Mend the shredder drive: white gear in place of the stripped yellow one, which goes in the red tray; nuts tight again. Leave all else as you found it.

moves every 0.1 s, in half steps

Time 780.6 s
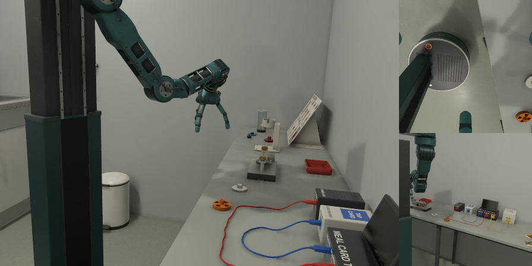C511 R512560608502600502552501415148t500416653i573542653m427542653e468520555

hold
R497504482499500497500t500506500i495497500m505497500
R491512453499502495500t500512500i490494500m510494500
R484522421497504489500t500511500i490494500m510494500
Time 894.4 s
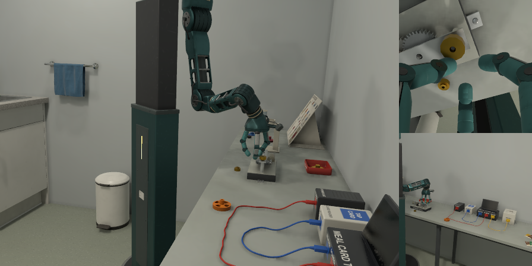C511 R560582583500600500411500455031t500480651i523513652m477513652e508537628

R544500480500486500500t500493502
R528502463498486499500t500493502
R507502456500486500500
R482500459500486500500t500499500
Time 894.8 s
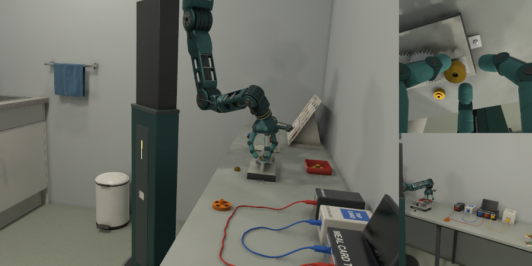C511 R566582576500600500416500445037t500471653i523513652m477513652e514534620

R465498468500486500500t500502500
R460500488500484500500
R459500506500484500500t500506499
R469502528502484501500t500504499
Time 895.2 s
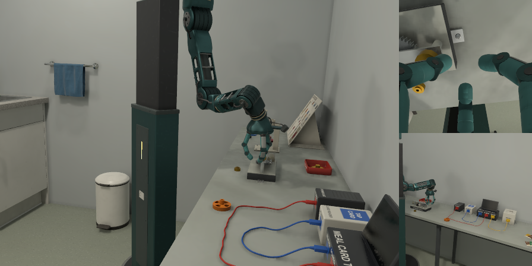C511 R559582572500600500423500437035t500474653i523513652m477513652e512534618

R491500539500484500500
R514500539499484502500t500499500
R533502535501484503500
R549502519500486500500t500493502
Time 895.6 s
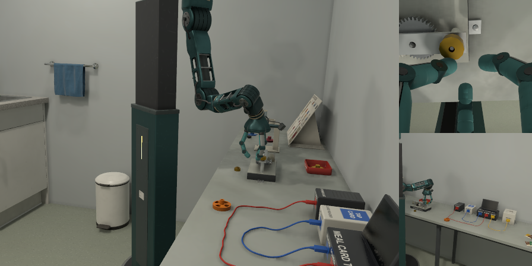C511 R560582580499600500431499428031t500480650i523513652m477513652e512535621

R553504505501486498500t500492502
R536504498t500493502
R514502496500498500500t500498501
Rt500501500
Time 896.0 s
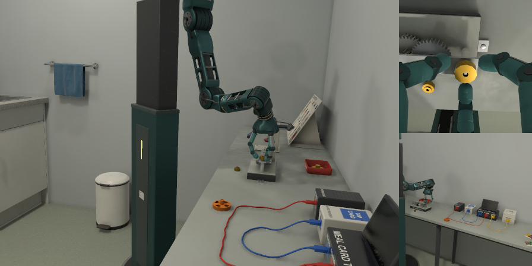C511 R567583580499600500436500423037t500471653i523513652m477513652e516533619

hold
hold
Rt500501500
R502498489
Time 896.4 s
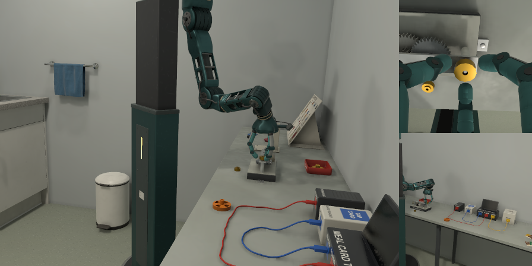C511 R567583581500600500436500424036t500473653i523513652m477513652e516533619

R502496469
R496498456
R480500456
R465500468
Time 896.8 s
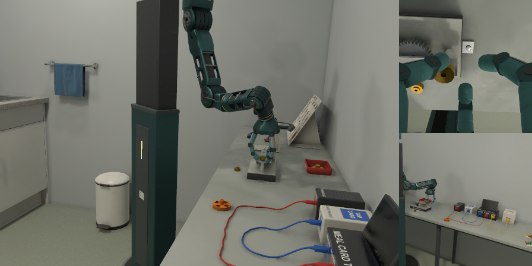C511 R566582573500600500436500423038t500469654i523513652m477513652e517531614

R456500488t500505498
R458500512t500505498
R470500536
R493500544t500501500
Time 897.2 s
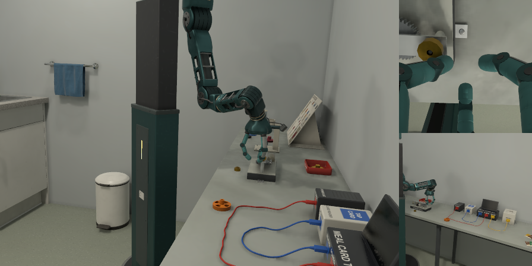C511 R558582574500600500435500424034t500476651i523513652m477513652e513533617

R519502543t500498501
R536502530
R547500511t500492503
R545500487t500491503
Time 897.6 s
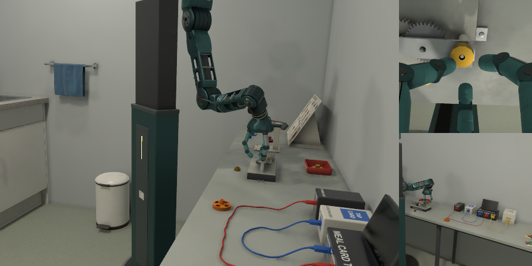C511 R563582581500600500436500423034t500476652i523513652m477513652e514534620

R531502467t500494502
R506502457t500499500
R483500458t500502499
R465498473
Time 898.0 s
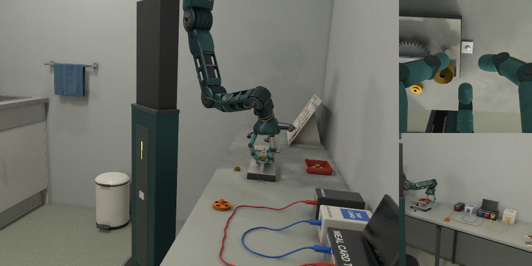C511 R566582573500600500436500423039t500469654i523513652m477513652e517531614

R455498490t500506499
R458500512
R466500538t500504499
R490500545
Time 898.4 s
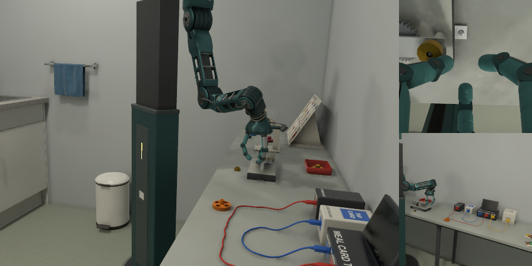C511 R559582573500600500435500424034t500476652i523513652m477513652e513533617

R515500546
R536500533t500496501
R548500512t500494502
R547500488t500492503
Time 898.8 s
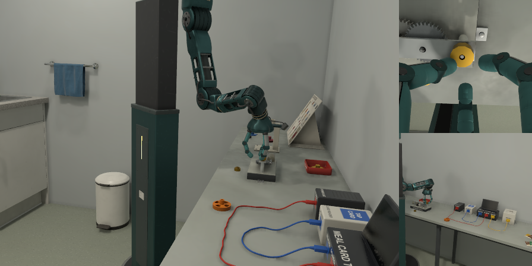C511 R563582581499600500436500423033t500478651i523513652m477513652e514534620

R531502467t500493502
R508502458t500497501
R489500463t500499500
R491500476t500502500
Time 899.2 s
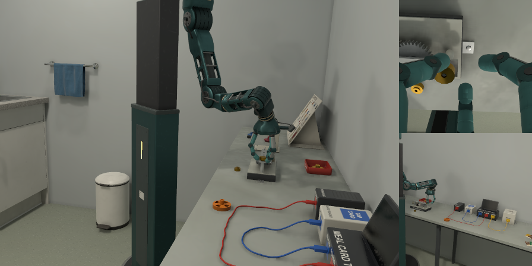C511 R566583573500600500436500423039t500469654i523513652m477513652e518531614

R509498489t500504499
R518498508t500505499
R518500529
R505502540500496500500
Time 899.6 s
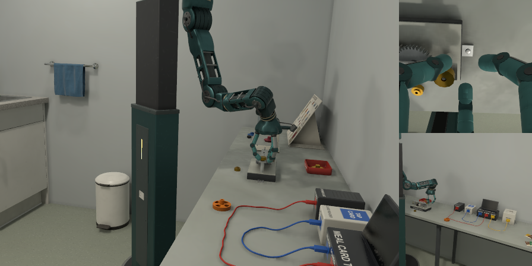C511 R569582575500600500436500424036t500474653i523513652m477513652e519531614

R488502540500488500500
R483502529500488500500
hold
R499502502500498500500
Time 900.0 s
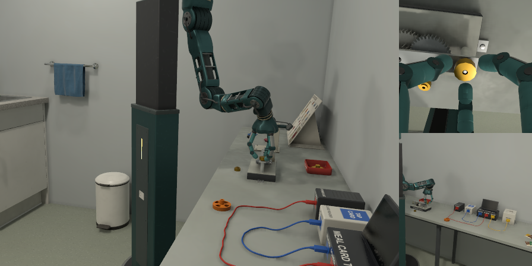C511 R567583581500600500441500420035t500474653i523513652m477513652e516533618

hold
hold
hold
R499500502t500503500i498499500m502499500
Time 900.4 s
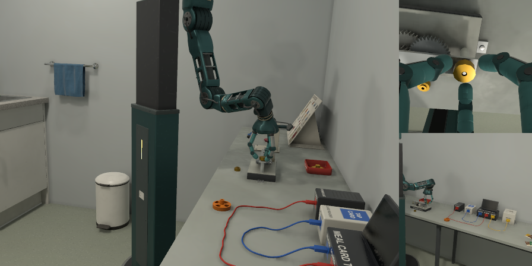C511 R567583580500600500441499419035t500474653i523513652m477513652e517533618

R499502502500502500500t500506500i493496500m507496500
R500502500500504500500i491495500m509495500
Rt500506500i496498500m504497500
R500500500500502500500t500501500i498499500
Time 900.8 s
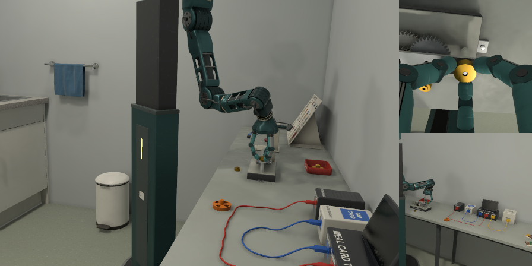C511 R567583581500600500440500420023t500479653i517510653m483510653e516533619

R500500500500510500500t500511495i488493494m513493493
R500500500500544500500t500520489i476486484m525486484
R500500500500578500500t500521489i476486483m525486483
R500500500500594500500t500518491i478488486m523487486
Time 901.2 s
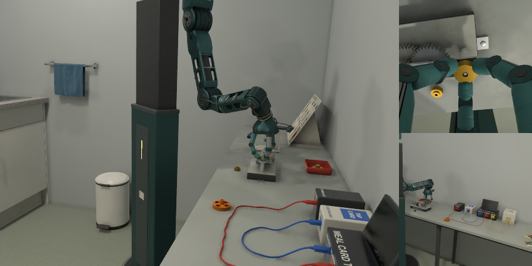C511 R567584581499600500418499443020t500481652i515509652m484509652e513535623

R500498500498596499500t500519490i477487485m524486484
R499498502498596499500t500517491i479488487m523487486
R500498500500598500500
R500498500500598500500t500520489i476486484m525485483
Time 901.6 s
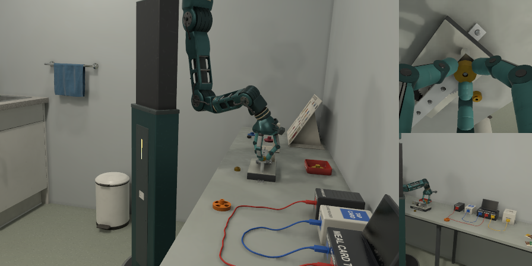C511 R567584581499600501401499513020t500481652i515509652m484509652e507538632

R500498500498590499500t500522488i473485481m528483480
R500498500498556499500t500517491i479488486m523487485
R502498501498520499500
Rt500518490i477487485m524486484
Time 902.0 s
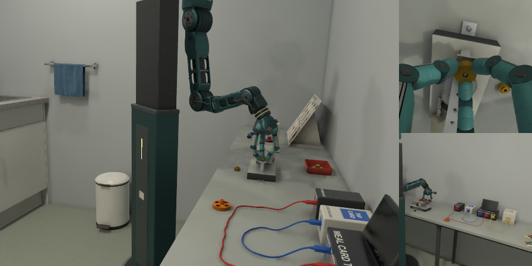C511 R567584581500600500415500553020t500482652i515509652m484509652e505538635

Rt500521489i474486482m527484481
Rt500517492i479488487m522487486
Rt500506497i492496496m508495496
R500498500500498500500t500499500i501500500m499500500
Rt500499500
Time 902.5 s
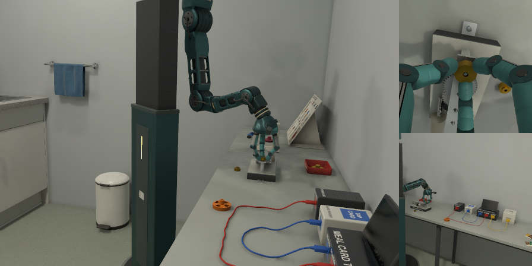C511 R567583581500600500415500552022t500481652i516509652m483510652e505538635

R500498500502492501500t500498500i501501500m499501500
R500498500502462501500t500498500i501501500m499501500
R499500502500432500500t500496499i503502499m497502499
R500500500500416500500t500497500
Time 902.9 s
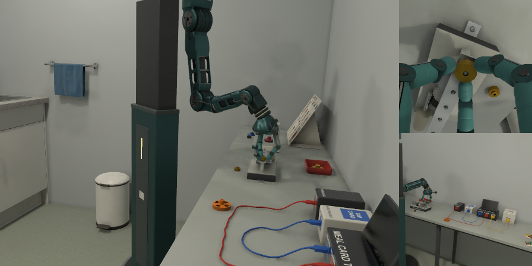C511 R567583581500600500404500528027t500478652i518511652m481511652e506538634

R500500500500414500500t500499500m498501500
R500500500500414500500t500499501i502501501
R500500500500420500500m499501501
R501498498501450498500
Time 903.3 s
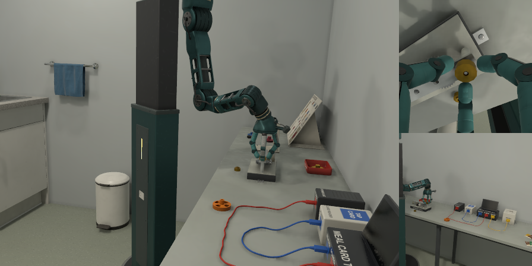C511 R567583581500600499406499465032t500476652i521512652m479512652e510536627

Rt500499500
R498500499
Ri501500500
hold
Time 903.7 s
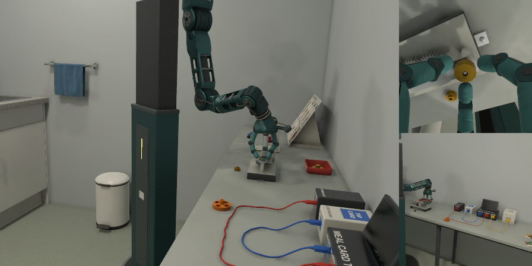C511 R567583581500600500409500458034t500475652i522512652m478513653e511536625

hold
R500502500t500505500i496497500m505497500
R500502500499502502500
R500502500t500505500i496497500m505497500
R500500500500504500500t500505500i495497500m505497500
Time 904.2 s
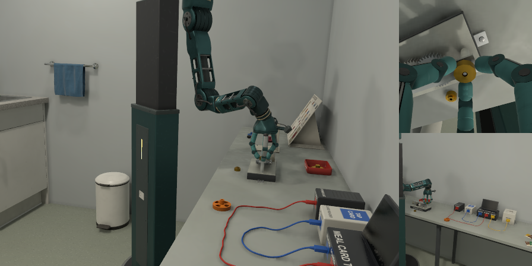C511 R567583581500600500409499459025t500479653i518510653m482511653e511536625

R500500500t500501500i499499500m502499499
R500500500500508500500t500508496i490494495m512493494
R500502500500538500500t500515492i482490489m520488488
R500500500500568500500t500519490i478487485m524486484
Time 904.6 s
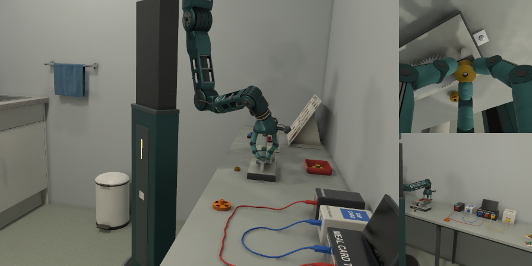C511 R567584581500600500404500472021t500481652i516509652m484509653e510536627

R500500500500582500500i479488486
R500500500500584500500t500520489i477486484m526485482
R499498502500586500500t500521488i474485482m529483479
R499498502498580499500t500523487i472484479m532481476
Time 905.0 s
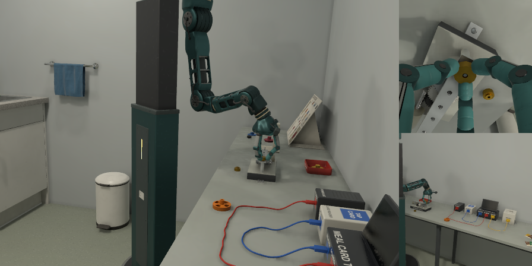C511 R567584580499600501406499533019t500483651i514508651m483510652e506538634

R501498503498550499500
hold
R501498503500504500500
hold
